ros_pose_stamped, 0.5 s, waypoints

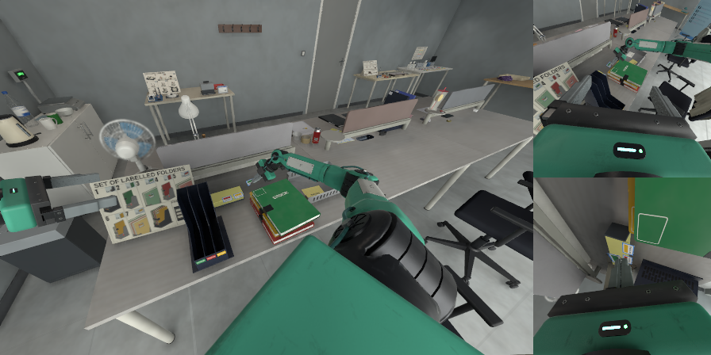R 660 -555 162, 52 37 -77, -85 23 -47, 0. L 576 -23 520, 4 -93 -36, -100 -5 2, 110. Base. Camera 114 -64 791, 52 -56 -64, -73 -68 0
right_pose: {position: {x: 0.6595, y: -0.5548, z: 0.1621}, orientation: {x: -0.620, y: 0.707, z: -0.033, w: 0.339}}
right_gripper: {position: 0.0000}
left_pose: {position: {x: 0.5761, y: -0.0226, z: 0.5203}, orientation: {x: 0.602, y: -0.564, z: 0.406, w: 0.394}}
left_gripper: {position: 0.1100}
base: {forward: 0.0000, left: 0.0000, turn_left: 0.000}

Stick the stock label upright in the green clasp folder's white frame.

right_pose: {position: {x: 0.6309, y: -0.5799, z: 0.1424}, orientation: {x: -0.601, y: 0.702, z: 0.012, w: 0.382}}
right_gripper: {position: 0.0001}
left_pose: {position: {x: 0.5758, y: -0.0224, z: 0.5204}, orientation: {x: 0.602, y: -0.563, z: 0.405, w: 0.394}}
base: {forward: -0.0001, left: 0.0000, turn_left: 0.000}
